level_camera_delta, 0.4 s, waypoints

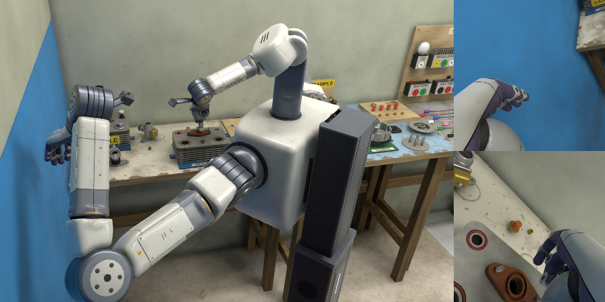R -83 768 1444, 16 99 4, -26 0 97, 30, tips 16 16 108, 16 79 108, 7 43 73, -10 40 64, -22 40 57. L -321 540 806, 0 100 0, 79 0 -61, 96, tips 15 12 123, 21 -106 124, 4 -106 125, -13 -107 122, -28 -104 102. Base. Camera 879, 2 52 86, 100 -3 0

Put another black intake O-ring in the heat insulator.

R500497501500500501490t501510499i501488500m500500501r500500502l501499503 L500500500 B500500500
